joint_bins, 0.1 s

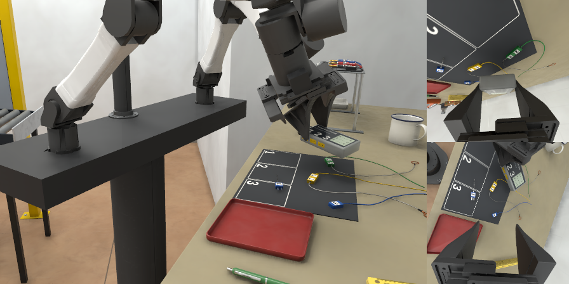R joints 4 46 44 72 66 66, 555 -160 191, 25 43 -87, 79 43 44, 75. L joints 32 34 85 22 103 6, 525 48 91, 63 -14 -76, 33 94 10, 66. Camera 747 -813 343, -48 82 -32, 86 51 2

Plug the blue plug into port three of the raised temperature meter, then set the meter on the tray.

128 128 128 128 128 128 255 130 127 130 121 121 114 207
